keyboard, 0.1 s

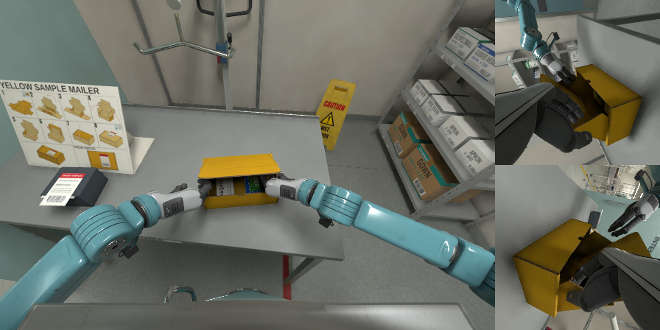R 79 486 339, -6 50 86, -100 0 -7, 0, tips 14 36 124, 23 48 125, 4 49 124. L -147 442 272, -7 56 83, -100 0 -9, 27, tips 15 -26 124, 21 -68 125, 4 -68 125. Base. Head 0 52. Camera 1452, 0 79 62, 100 0 0

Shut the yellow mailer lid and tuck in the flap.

L> a17 r4 w6 k1 e1 l1 z19 thumb 0 6 0 index 0 -6 0 middle 0 -6 0
